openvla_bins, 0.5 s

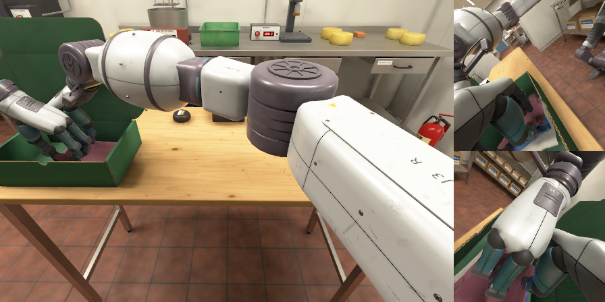R -421 -39 640, 0 70 71, -99 -10 9, 32, tips 21 32 153, 30 84 154, 6 84 154. L -416 11 573, 0 74 67, -100 0 0, 32, tips 22 -32 153, 30 -84 154, 6 -84 154. Base. Head 0 37. Camera 413, 0 -80 -60

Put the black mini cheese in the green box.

113 125 126 128 128 128 69 128 128 128 128 128 128 128 128 128 112 125 125 128 128 128 68 128 128 128 128 128 128 128 128 128 128 128 128 128 128
